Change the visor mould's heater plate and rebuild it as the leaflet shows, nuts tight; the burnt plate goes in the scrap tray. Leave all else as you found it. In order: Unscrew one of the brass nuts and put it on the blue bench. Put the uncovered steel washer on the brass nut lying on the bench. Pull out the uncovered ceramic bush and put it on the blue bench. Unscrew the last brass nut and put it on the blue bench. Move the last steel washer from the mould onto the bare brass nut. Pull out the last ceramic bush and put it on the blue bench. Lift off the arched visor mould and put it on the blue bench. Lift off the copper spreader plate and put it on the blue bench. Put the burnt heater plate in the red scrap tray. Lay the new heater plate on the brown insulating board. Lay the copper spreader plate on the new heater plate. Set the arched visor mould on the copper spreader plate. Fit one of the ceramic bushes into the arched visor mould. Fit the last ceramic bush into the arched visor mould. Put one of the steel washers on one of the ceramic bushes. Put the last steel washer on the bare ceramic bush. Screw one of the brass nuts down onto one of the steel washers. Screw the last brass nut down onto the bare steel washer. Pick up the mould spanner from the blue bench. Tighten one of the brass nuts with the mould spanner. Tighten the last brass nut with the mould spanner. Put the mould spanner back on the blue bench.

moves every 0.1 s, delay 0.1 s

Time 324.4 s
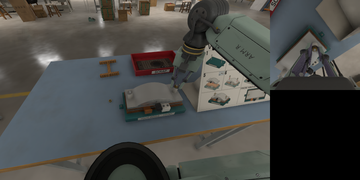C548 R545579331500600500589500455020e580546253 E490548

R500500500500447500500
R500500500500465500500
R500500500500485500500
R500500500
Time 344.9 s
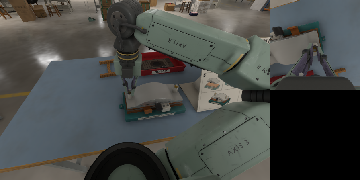C548 R493579322500600500401500516012e570539280 E490548

R500499501500563500500e500499500
R500499501500563500500e500499500
R501499501500564500500e500499499
R501499501500564500500e500500499
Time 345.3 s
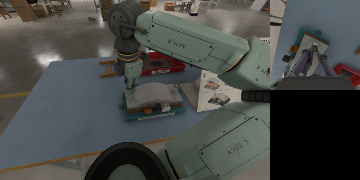C548 R493579322500600500440500580012e570539280 E490548

R501499500500560500500e500500500
R501499500500538500500e500501501
R500499500500512500510
R500499500500478500507
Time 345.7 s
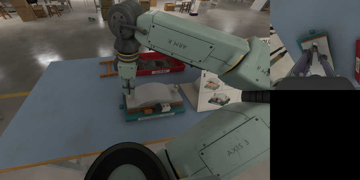C548 R493579322500600500512500599012e571539280 E490548

R500499500500453500500e501515513
R500501500500440500500e501516513
R500500500500438500500e499509509
R499500500500436500500e500506506
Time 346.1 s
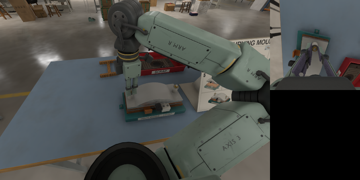C548 R493579322500600500462500592019e571544284 E490548

R500500500500438500500e500502502
R500500499500438500500e500501501
R500500499501436500500e500500500
R499500500501437500500e500499500
